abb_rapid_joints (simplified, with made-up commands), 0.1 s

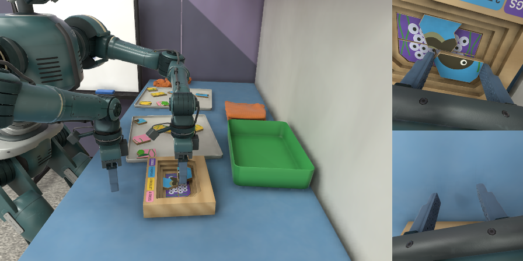R joints 95 36 -117 127 -101 68 -123, 322 -117 44, 0 0 -100, -57 82 0, 58. L joints 78 9 -93 76 80 -83 -90, 483 -9 38, 0 0 -100, -37 93 0, 72. Torso joints 315. Base. Camera 706 -690 498, -24 88 -42, 96 27 3
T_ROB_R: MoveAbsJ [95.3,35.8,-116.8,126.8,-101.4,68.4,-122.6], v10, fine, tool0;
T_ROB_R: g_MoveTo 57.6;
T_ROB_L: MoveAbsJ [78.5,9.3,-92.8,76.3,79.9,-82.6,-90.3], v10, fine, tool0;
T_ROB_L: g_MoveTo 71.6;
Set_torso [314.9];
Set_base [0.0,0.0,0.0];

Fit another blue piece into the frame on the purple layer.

T_ROB_L: MoveAbsJ [78.5,9.5,-92.8,76.4,79.8,-82.6,-90.3], v20, fine, tool0;
T_ROB_L: g_MoveTo 62.9;
Set_base [0.0,0.1,0.0];
